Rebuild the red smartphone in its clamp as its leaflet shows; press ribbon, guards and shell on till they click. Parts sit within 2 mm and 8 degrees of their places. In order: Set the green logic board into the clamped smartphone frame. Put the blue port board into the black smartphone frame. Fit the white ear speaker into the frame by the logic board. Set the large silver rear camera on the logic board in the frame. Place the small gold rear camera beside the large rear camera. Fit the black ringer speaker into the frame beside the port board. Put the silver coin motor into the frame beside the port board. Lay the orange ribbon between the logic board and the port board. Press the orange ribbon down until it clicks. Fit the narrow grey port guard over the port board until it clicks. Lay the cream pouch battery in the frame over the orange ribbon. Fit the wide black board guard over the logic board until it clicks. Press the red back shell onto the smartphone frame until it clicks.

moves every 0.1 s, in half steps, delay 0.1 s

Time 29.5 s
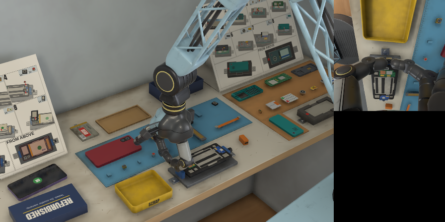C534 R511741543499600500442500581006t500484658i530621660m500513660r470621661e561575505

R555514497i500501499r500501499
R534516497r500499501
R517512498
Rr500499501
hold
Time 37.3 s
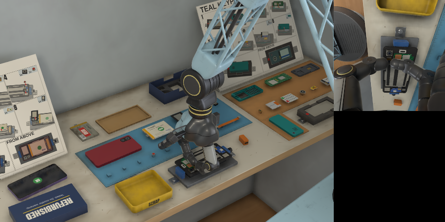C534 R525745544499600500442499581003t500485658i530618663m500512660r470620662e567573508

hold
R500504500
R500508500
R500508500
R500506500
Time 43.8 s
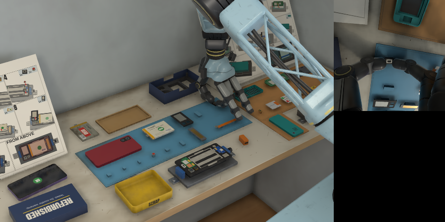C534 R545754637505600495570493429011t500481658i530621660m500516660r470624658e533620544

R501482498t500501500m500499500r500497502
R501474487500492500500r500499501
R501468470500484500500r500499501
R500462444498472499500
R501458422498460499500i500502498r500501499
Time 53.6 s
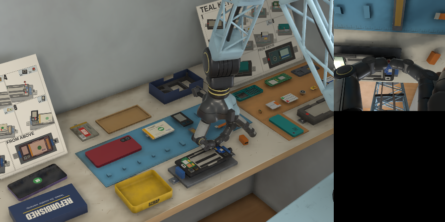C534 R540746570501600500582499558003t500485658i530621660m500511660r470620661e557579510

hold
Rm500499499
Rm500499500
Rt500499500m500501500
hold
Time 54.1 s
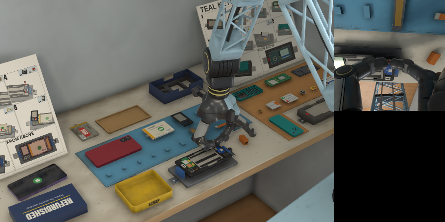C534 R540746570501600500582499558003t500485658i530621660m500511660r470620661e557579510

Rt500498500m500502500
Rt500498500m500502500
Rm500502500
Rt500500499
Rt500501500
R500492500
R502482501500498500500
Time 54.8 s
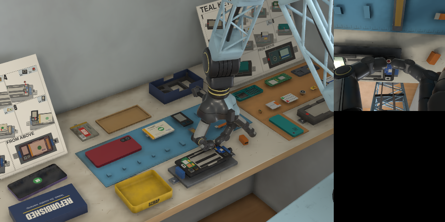C534 R540746570501600500582499558007t500483657i530621660m500513660r470620661e557579510

R501478505500490500500i500502499m500501500r500502498
R502482513500478500500i500503498r500503497
R503490527500462500500r500504497
R506496538500446500500i500501499
R509498549500432500500i500501499
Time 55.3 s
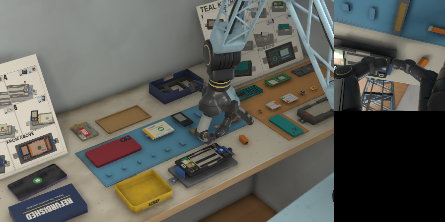C534 R540742574501600500567499574007t500484658i530623658m500514660r470624657e561577511

R507498555500422500500
R508500558499418502500
R508500558499418502500
R508500558502418501500r500500499
R507500555502420501500
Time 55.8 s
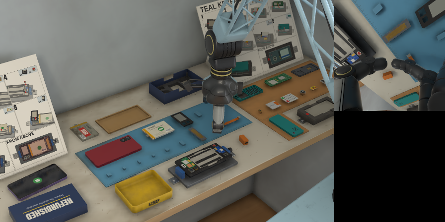C534 R542742589500600499498501600007t500484658i530623659m500514660r470624657e568579524

R508512551500428500500r500502498
R507526543500438500500
R504528533500456500500
R502520520500472500500
R501510510502486501500
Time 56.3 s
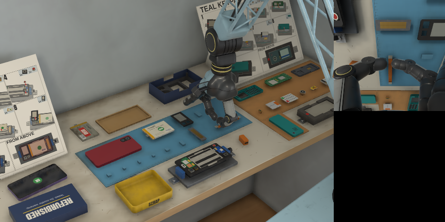C534 R544747601500600499445501583007t500484658i530623659m500514660r470623659e573584537

hold
R501500498
hold
R500502500
R498510499
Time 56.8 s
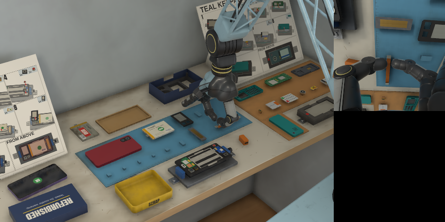C534 R544748601500600500441500581007t500484658i530623659m500514660r470623658e574585539

R498520499
R500522500
R500516500
R501508498
hold
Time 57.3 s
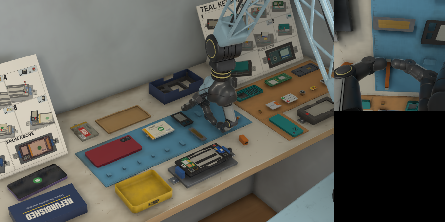C534 R544752601500600500442500581007t500484658i530623659m500514660r470623658e572587541

R500500500
hold
Rt500502500m500498500r500502498
Rt500505500m500495500
Rm500495500
Rt500504500m500495500r500502498
Rt500500499i500501499m500498498
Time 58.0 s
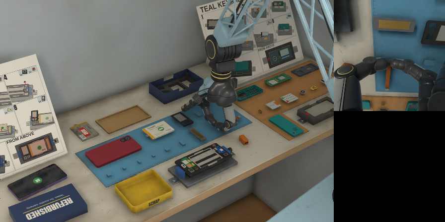C534 R544752601500600500442500581002t500486658i530623659m500512661r470622659e572587541

Rr500501499
R500498500i500500499r500501499
R500492500m500499499r500501499
R499482497
R495474488i500503497
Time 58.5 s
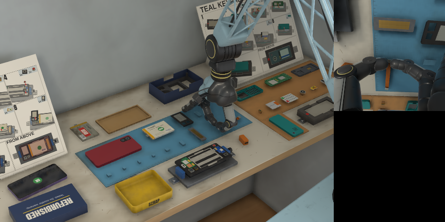C534 R544751601500600500442500581003t500485658i530619662m500511660r470621661e573587541

R488468472
R476462446
R464458426
R456464405
R450476395
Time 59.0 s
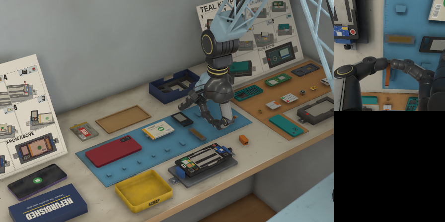C534 R539742591500600500441500581003t500486658i530617663m500512660r470620661e573580530

R449488389
R449498389
R453508401
R460518417
R472522440
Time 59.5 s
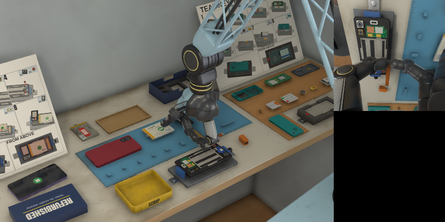C534 R525740562500600501442500581003t500486658i530617663m500512660r470620661e569574513

R483520462
R494512483
R499504495
hold
hold
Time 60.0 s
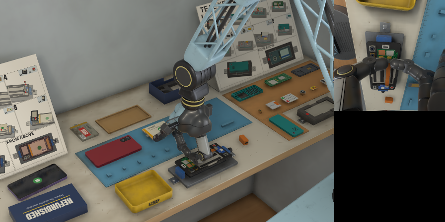C534 R521744553500600500442500581003t500486658i530617663m500512660r470620661e565575511

R499504502
R500510500500496500500
R500512500
R500510500
Ri500505496r500502498
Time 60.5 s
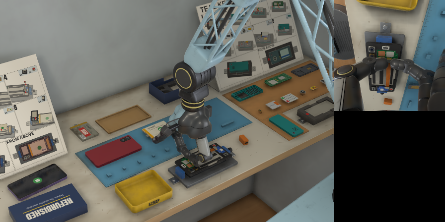C534 R521745553500600500440500580003t500486658i530617663m500512660r470620661e564576512

hold
Rm500499500
hold
hold
R500498500500498500500
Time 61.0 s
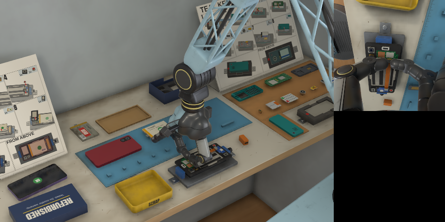C534 R521746553500600500440500580003t500486658i530622660m500512660r470618663e564576512

R498496499500496500500
R500498500
R500504500
hold
hold
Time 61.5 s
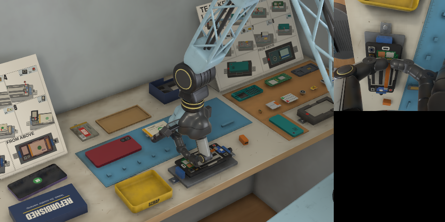C534 R521746553500600500439500579003t500486658i530622660m500512660r470618663e564576513

hold
Rr500502498
Rm500499500r500501500
Rt500499500m500501500
Rr500501499
Rt500498500m500502500r500500501
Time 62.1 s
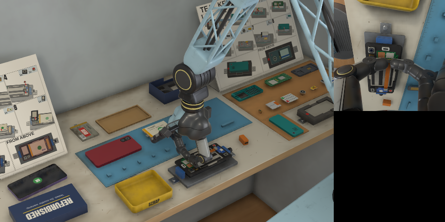C534 R521746553500600500439500579003t500485658i530622660m500512660r470618663e564576513

Rt500498500m500502500r500501500
Rm500502500
hold
R500496500r500499501
R500490500r500501500
R503488502500484500500t500501500i500501499r500502498
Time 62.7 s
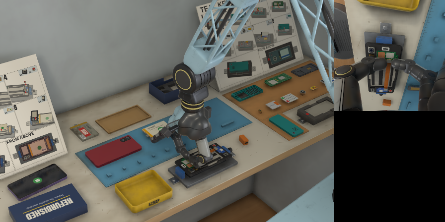C534 R521746553500600500439500579008t500483658i530622660m500514660r470619662e564576512

R512490507500448500500i500502498m500499500r500504496
R520496514499416502500r500505495
R520498517499404502500i500503497r500505496
R520502517500404500500i500504496r500503497
R520504514500406500500r500505496
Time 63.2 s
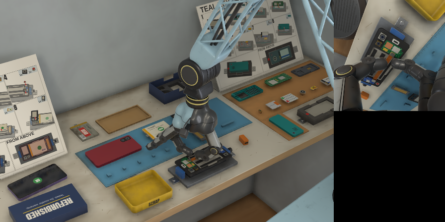C534 R524744555499600499407500536006t500484658i530621660m500513660r470618663e571575518

R521504515499406502500i500505496r500505496
R521504515499404502500i500503497
R520506514500408500500
R513512510500442500500i500501499
R505518503500480500500r500502498
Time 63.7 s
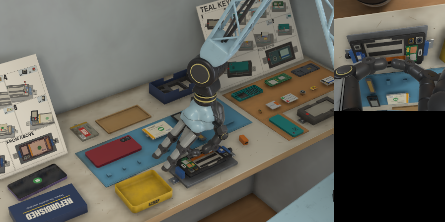C534 R529745559499600498414499449006t500484658i530624658m500513660r470623659e581576528

R500516500
R498514499
R500514500m500501501r500503497
R500512500
R498502499t500499502r500502498
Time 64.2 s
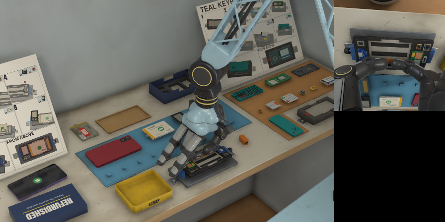C534 R530747559500600498419499442005t500484656i530625657m500513659r470623659e581578531

R498488499t500499501i500498502m500500501r500501499
R501476498i500497503r500501499
R501470498t500500501i500500499r500504496
R500480500i500501499
Rt500501500i500502498
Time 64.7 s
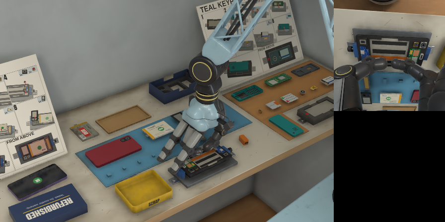C534 R530743559499600498419499442006t500484658i530623658m500513660r470621660e583575528

Ri500504496
hold
R500498500
R500492500i500504496
R502484501t500498500m500502500
R501484505500506500500t500495500m500505500
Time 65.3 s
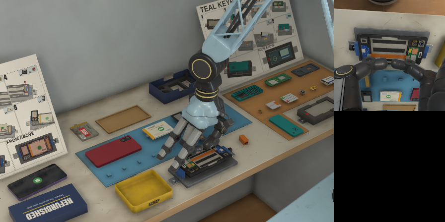C534 R530742559500600498418499442006t500484658i530622659m500513660r470622660e584575527

R500490512500516500500t500492500m500508500
R499496522500530500500t500489500m500510500
R498498531499544502500t500488501m500511500
R497500540499556502500t500488501m500512500
R498502547500564500500t500488502m500512502
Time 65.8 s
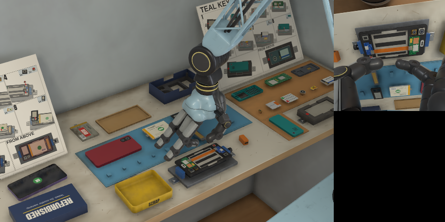C534 R530739564499600498408498461027t500474658i530622659m500524660r470622660e585574526

R497500549500568500500t500488507m500511508e472508500
R497500549500568500500m500508507e473508498
R497498549502568501500e476508502
R497500549502568501500r500503497
R497502549500568500500r500505496
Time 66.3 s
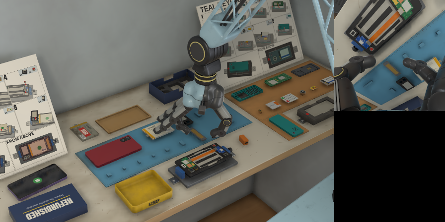C534 R529739577498600499403498523058t500459665i530622659m500540667r470622660e579577527

R497508549500568500500r500503497
R497518545503562499500
R497528537503552499500
R497528529502536501500
R501524519500522500500
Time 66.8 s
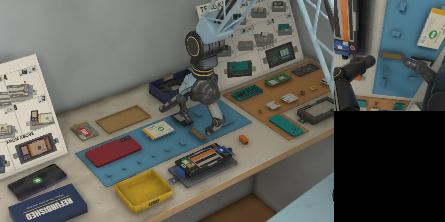C534 R528743589499600501433498574058t500458666i530622659m500540667r470624657e570581531

R500512507500512500500
R499504502
hold
hold
R500510500
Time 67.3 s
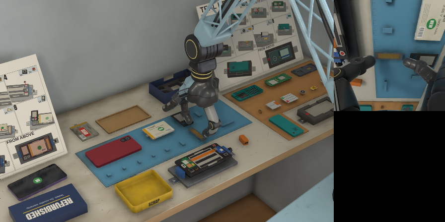C534 R528746592499600501442499582058t500458665i530622659m500540667r470624657e567584533

R501520498
R500522500
R500516500
R500510500
hold
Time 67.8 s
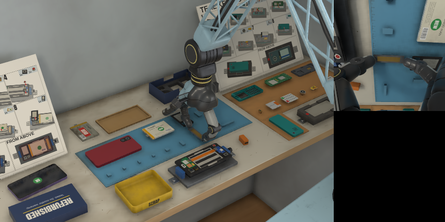C534 R528750592499600501442499581058t500458665i530622659m500540667r470624657e566586535

hold
Rt500503495i500503497
R500500500t500505493
Rm500499500
hold
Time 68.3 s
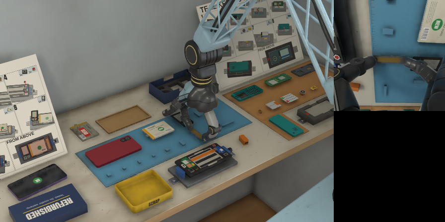C534 R528751592499600501442499581056t500461661i530621660m500540667r470624657e566586535

Rt500499505i500502498m500495499r500498502
Ri500499500r500494505
Rt500499504i500498501m500495498r500493506
Ri500499501r500492506
Rt500502499i500501499r500492506
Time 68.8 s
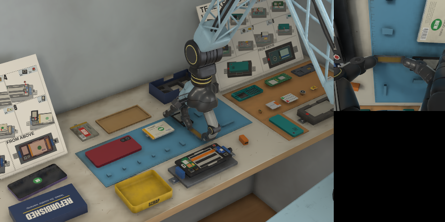C534 R528750592499600501442498581055t500461663i530616664m500539667r470620661e566586535

hold
Ri500501499m500496499r500496503
Rt500501500i500497502
R500496500
R500488500
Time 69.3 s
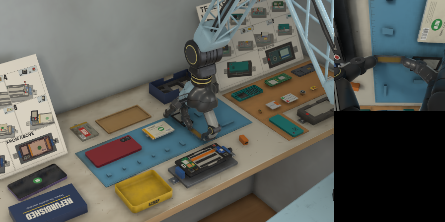C534 R528750592499600501442498581054t500461663i530616664m500539666r470611667e566586535

R505480491i500497502
R512472479
R525466457
R540458431
R550464414
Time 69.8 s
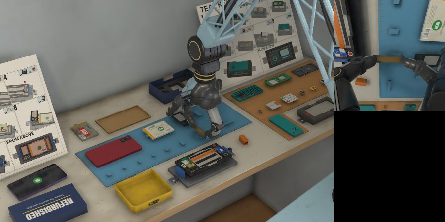C534 R531745587498600501442498581054t500460664i530612667m500538666r470611668e570581529

R552482410
R544502424
R529514445
R516516468
R507508488
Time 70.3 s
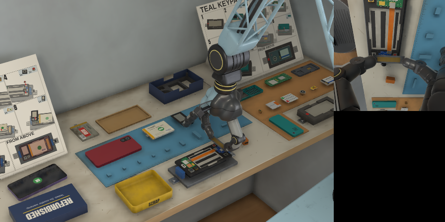C534 R543741566498600502442498581054t500460664i530612667m500538666r470611668e578572517

hold
hold
hold
R499504502497500498500
R499508502
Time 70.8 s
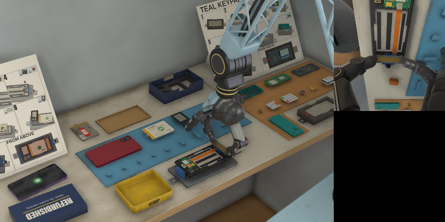C534 R543742565499600501442498581054t500460664i530612667m500538666r470611668e578572517

R499510502
R500506500
hold
hold
R500506500
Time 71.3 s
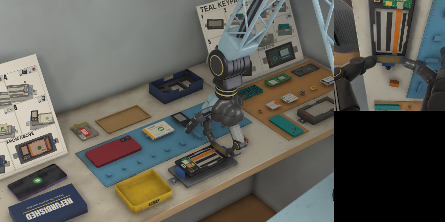C534 R543744565499600500442500581054t500460664i530612667m500538666r470611668e577573519

R500510500
R500514500
R500520500
hold
hold
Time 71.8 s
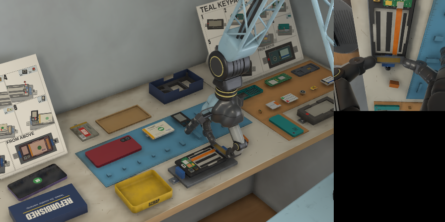C534 R543744565499600500442500581055t500460662i530612667m500538665r470611668e576573519

R500506500
R500496500
R500496500
hold
R500498500
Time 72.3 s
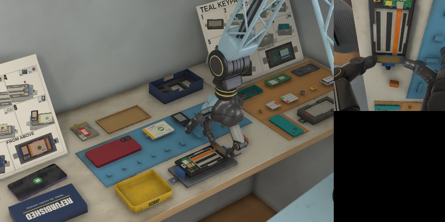C534 R543744565500600499442500581054t500460664i530612667m500537666r470611668e577573519

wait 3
Rt500501499m500499499
Rt500501500m500500499
Rt500499501m500501501
Rt500499502m500501502
Rt500499502i500501499m500502503r500501499
Rt500498503i500507495r500507495
Ri500508494r500508494
hold
R500496500
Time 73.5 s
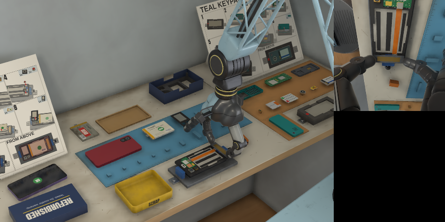C534 R543744565499600500442500581059t500458667i530617663m500540669r470616664e577573519

R500488500
R495484504
R484486512i500502498m500501501r500503498
R464492526t500503494i500505496m500497495r500506495
R442498540t500504497i500502498m500496499r500502498
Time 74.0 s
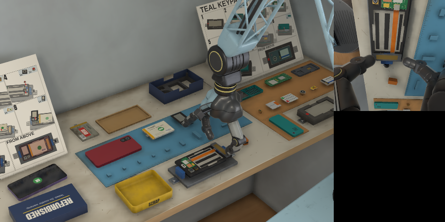C534 R542741566499600500442500581060t500457668i530620661m500540669r470620661e578572517

R422500554t500501498i500503498m500500499r500503498
R406500566t500501500m500500499
R399500571500500500500t500500501i500497502m500498498r500497502
R398504572t500501498i500500499m500499497r500501499
R402512568t500501500i500499501m500498499r500499501
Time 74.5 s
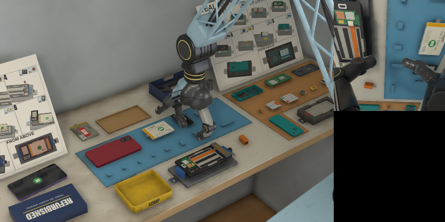C534 R520740581500600499442501581053t500460664i530623658m500537666r470623658e566580525

R414524561t500500498i500503498m500501499r500503498
R433530547
R456526532
R477516516
R492506507
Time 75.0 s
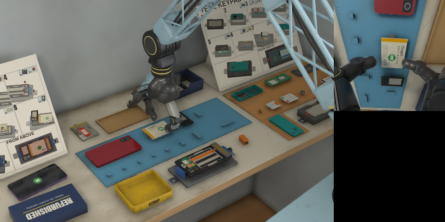C534 R500746596501600499442502581053t500461662i530625657m500537664r470625657e553594535

hold
hold
hold
R501510498
R501520498
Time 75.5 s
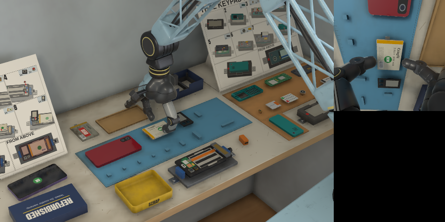C534 R499747596500600499442500581053t500461662i530625657m500537664r470625657e552595535

R500522500
R499518502
R500510500
hold
hold
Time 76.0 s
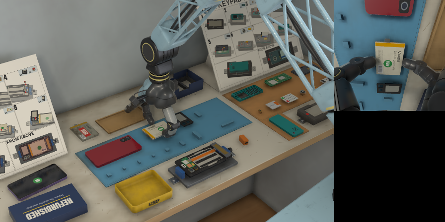C534 R499752596500600499442500581053t500461662i530625657m500537664r470625657e550597537

hold
Rt500501498m500498497
Rt500504496m500495496
Rt500504496
Rt500503498m500501500
Rt500499502m500499500
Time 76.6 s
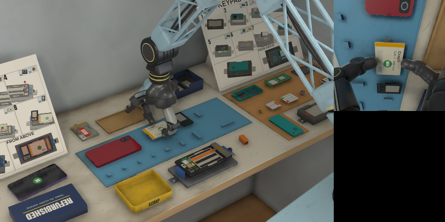C534 R499752596500600499442500581048t500463658i530625657m500534661r470625657e551597537

Ri500498502m500497499r500497502
Rt500500503i500495504r500495504
Rt500501500i500494505m500497498r500494505
Rt500502499i500495504r500492506
Ri500494505r500492506
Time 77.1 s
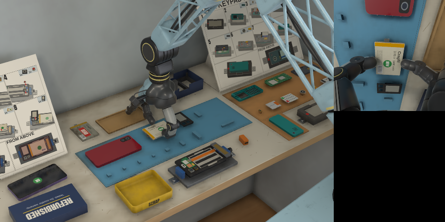C534 R499752596500600499442500581048t500462661i530619662m500534660r470619662e551597537

R500498500t500503497m500497499r500494504
R500496500r500496503
R500494500t500503498i500500499
R502492501
R503486499i500499500m500496499
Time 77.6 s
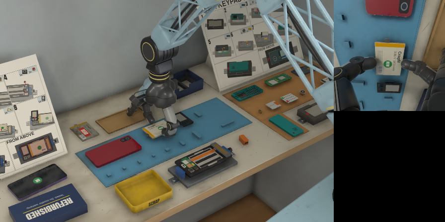C534 R499751596500600499442500581049t500462659i530614666m500534661r470611667e551597537

R510476490i500496503
R520468477
R536462458
R551460440
R564470422
